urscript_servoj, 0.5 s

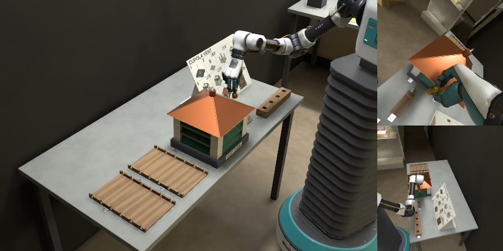R joints 11 39 105 52 -84 -18, 458 -366 219, -9 -5 -99, 86 50 -11, 17, tips 15 29 124, 24 60 125, 6 60 126, -10 42 56, -22 42 51. Torso joints 458. Base. Camera 1499 984 1222, -41 -70 -58, -86 50 1
servoj([0.2001, 0.6753, 1.8329, 0.8999, -1.4600, -0.3199])
rq_move(210)
set_thumb([0.015, 0.029, 0.124])
set_index([0.024, 0.060, 0.125])
set_middle([0.006, 0.060, 0.126])
set_ring([-0.010, 0.042, 0.056])
set_little([-0.022, 0.042, 0.051])
set_torso([0.458])
set_base([0.000, 0.000, 0.0000])

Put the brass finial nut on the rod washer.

servoj([0.7451, 0.4814, 1.4507, 0.9245, -1.7998, -0.7188])
rq_move(250)
set_thumb([0.016, 0.045, 0.119])
set_index([0.023, 0.053, 0.123])
set_middle([0.006, 0.052, 0.122])
set_ring([-0.011, 0.042, 0.056])
set_little([-0.021, 0.041, 0.051])
set_base([0.000, 0.000, 0.0002])
